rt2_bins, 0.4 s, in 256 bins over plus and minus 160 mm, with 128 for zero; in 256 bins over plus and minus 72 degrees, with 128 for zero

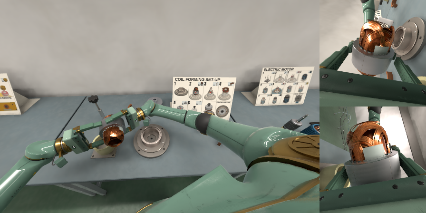R 459 34 203, -22 98 -2, 0 2 100, 110. L 453 76 207, 1 -100 -7, -1 7 -100, 110. Base. Camera 113 -36 616, 65 -31 -69, -44 -90 0

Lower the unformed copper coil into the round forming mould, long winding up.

0 128 128 128 128 128 128 32 97 123 127 122 128 148 0 128 128 128
